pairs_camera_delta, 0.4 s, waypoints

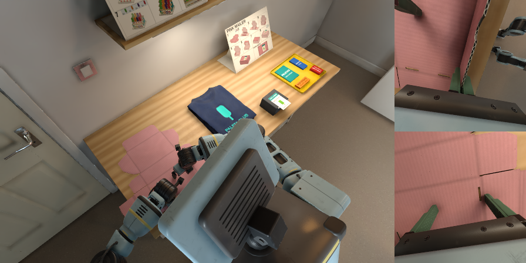R -72 199 1147, -13 41 90, 75 -56 36, 110. L -125 341 1037, -1 54 84, 63 66 -41, 3. Base. Camera 1090, 0 -54 -84

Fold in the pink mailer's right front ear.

R: position x=+42 y=-36 z=-45 rotation rx=-2.3 ry=+1.6 rz=-1.0 grip=-48 | L: position x=+5 y=+7 z=-2 rotation rx=-0.7 ry=+0.0 rz=-1.3 grip=-3 | base forward=+0 left=+0 turn_left=+0.0
